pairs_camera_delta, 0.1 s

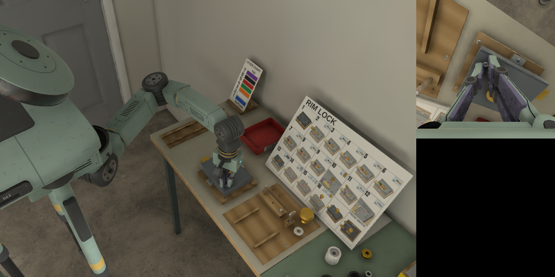R 64 144 1311, 1 70 72, -88 -34 34, 7. Base. Camera 1106, -1 -70 -72

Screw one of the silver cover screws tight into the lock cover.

position x=+3 y=+2 z=-2 rotation rx=+0.1 ry=+20.3 rz=+19.9 grip=-7 | base forward=+0 left=+0 turn_left=+0.0
